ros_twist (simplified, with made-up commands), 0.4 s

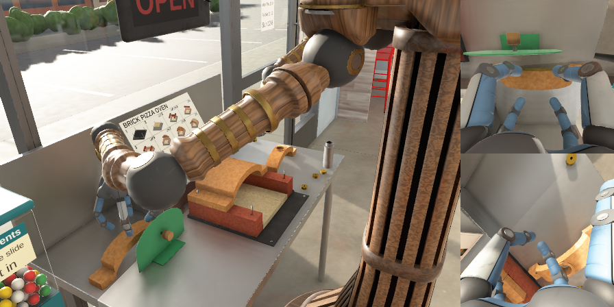R 580 -373 141, 26 1 -97, -96 -5 -26, 12, tips 0 -18 178, 141 0 162, 0 14 176, -144 0 159. L 628 404 127, -9 -1 -100, -71 71 6, 91, tips 0 55 178, 55 0 179, 0 -55 179, -55 0 178. Base. Camera -125 1025 787, 47 -77 -43, -86 -50 -4

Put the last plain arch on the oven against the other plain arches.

right_twist: {linear: {x: 0.000, y: 0.000, z: 0.000}, angular: {x: 0.00, y: 0.00, z: 0.00}}
right_gripper: {position: 0.016}
right_thumb: {thumb_x: 0.000, thumb_y: 0.003, thumb_z: 0.001}
right_index: {index_x: 0.000, index_y: 0.000, index_z: -0.001}
right_middle: {middle_x: 0.000, middle_y: 0.006, middle_z: 0.004}
right_ring: {ring_x: 0.000, ring_y: 0.000, ring_z: -0.001}
left_twist: {linear: {x: -0.001, y: 0.001, z: -0.009}, angular: {x: 0.00, y: 0.01, z: 0.01}}
left_gripper: {position: 0.090}
left_thumb: {thumb_x: 0.000, thumb_y: 0.000, thumb_z: 0.000}
left_index: {index_x: 0.000, index_y: 0.000, index_z: 0.000}
left_middle: {middle_x: 0.000, middle_y: 0.000, middle_z: 0.000}
left_ring: {ring_x: 0.000, ring_y: 0.000, ring_z: 0.000}
cmd_vel: {linear: {x: 0.000, y: 0.000}, angular: {z: 0.000}}
